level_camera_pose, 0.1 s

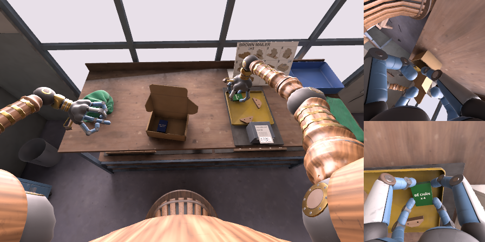R 381 867 730, 0 100 0, 72 0 69, 67, tips 0 -43 176, 38 -2 175, 2 44 177, -48 -3 177. L -401 736 435, 76 64 -10, -64 77 9, 15, tips 0 0 178, 34 0 132, 0 -34 132, -34 0 132. Base. Head -2 59. Camera 908, 0 86 52, 100 0 0
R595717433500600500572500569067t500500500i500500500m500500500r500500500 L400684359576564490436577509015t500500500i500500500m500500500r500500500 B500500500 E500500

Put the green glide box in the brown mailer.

R595705431500600500572499570052t500503499i499499500m488487495r517509494
